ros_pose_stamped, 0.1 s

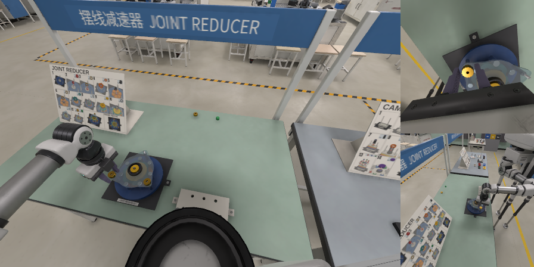R 556 277 882, 0 0 -100, 87 -49 0, 34. Base. Head -9 49. Camera 247 -12 1413, 65 -10 -75, -15 -99 0
pose: {position: {x: 0.5555, y: 0.2770, z: 0.8822}, orientation: {x: 0.864, y: 0.503, z: -0.001, w: 0.002}}
gripper: {position: 0.0344}
base: {forward: 0.0000, left: 0.0000, turn_left: 0.000}
head: {pan: -0.149, tilt: 0.849}

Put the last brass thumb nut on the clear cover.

pose: {position: {x: 0.5572, y: 0.2752, z: 0.8963}, orientation: {x: 0.862, y: 0.508, z: -0.001, w: 0.002}}
base: {forward: -0.0001, left: 0.0000, turn_left: 0.000}
